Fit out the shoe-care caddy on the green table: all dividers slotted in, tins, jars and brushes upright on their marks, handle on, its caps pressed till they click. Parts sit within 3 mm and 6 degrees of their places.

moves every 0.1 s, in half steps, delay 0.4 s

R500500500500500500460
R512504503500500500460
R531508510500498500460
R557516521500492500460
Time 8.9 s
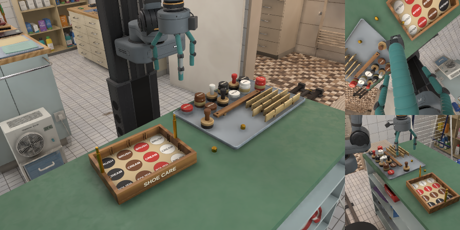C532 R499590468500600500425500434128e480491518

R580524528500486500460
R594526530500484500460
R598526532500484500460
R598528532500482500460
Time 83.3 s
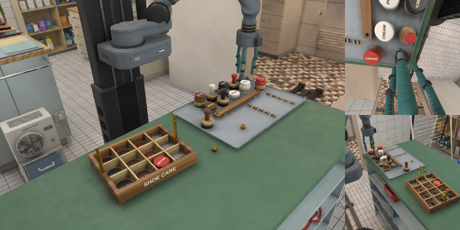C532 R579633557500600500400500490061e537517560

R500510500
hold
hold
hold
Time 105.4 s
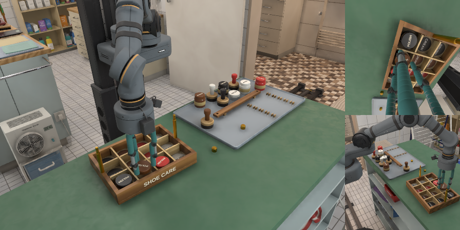C532 R472634402500600500401500488049e471531452

R500500500500500500517
hold
hold
hold
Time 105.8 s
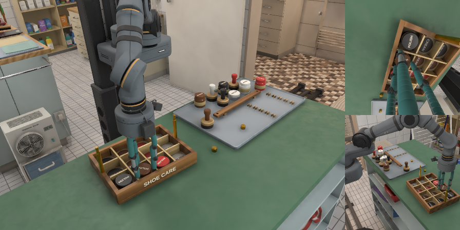C532 R472636402500600500401500488049e471531452

hold
hold
hold
hold
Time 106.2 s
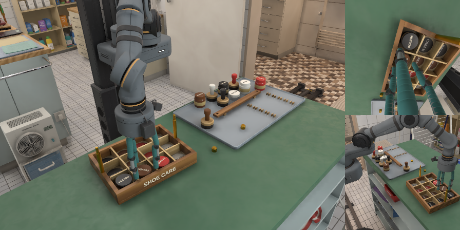C532 R472636402500600500401500488066e471532452

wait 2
R500478500
R500454500
R501426503
R504408506500500500495
R516406521500498500500
R533418543503492499500
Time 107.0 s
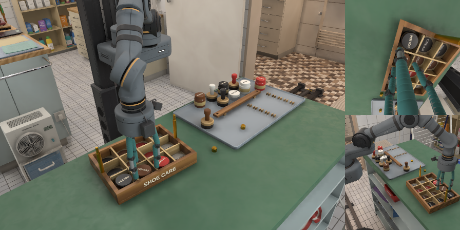C532 R472634402500600500401500488067e471530453

R550440562502484501500
R558462577502480501500
R563482584502478501500
R565494585502476501500
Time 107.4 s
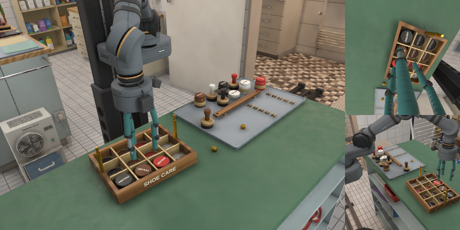C532 R473616404500600499401500487062e471520459

R565502585502474501500
R564504587502476501500
R564506587503476499500
R565508585503476499500
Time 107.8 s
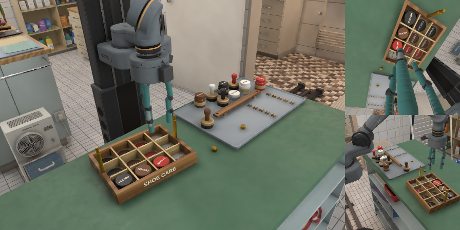C532 R485606419500600499404500473061e479508473

R563508584502476501500
R563508584502476501500
R565508585500476500500
R563508584500476500500e535494560
